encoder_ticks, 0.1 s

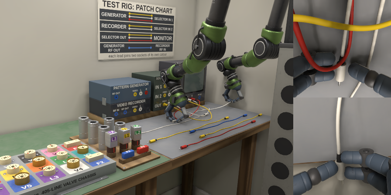R joints 22 5 72 -18 -110 -24, 392 -389 34, 6 -6 -100, 100 4 6, 4, tips 0 -14 126, 12 7 129, -12 9 129. L joints -19 10 60 11 -106 24, 409 96 0, 4 7 -100, -100 -6 -5, 15, tips 0 16 127, 12 -17 130, -12 -16 131. Torso joints 758. Base. Camera -471 1099 413, 72 -66 -21, -67 -74 3
2301,2109,2870,1840,797,1771,4,0,-14,126,12,7,129,-12,9,129,1830,2167,2725,2176,844,2320,15,0,16,127,12,-17,130,-12,-16,131,758,0,0,2048

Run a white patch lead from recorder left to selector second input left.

2301,2110,2870,1840,796,1771,0,0,-5,122,12,-1,125,-12,1,125,1827,2173,2704,2175,864,2322,9,0,15,129,12,-12,130,-12,-12,131,757,0,0,2048
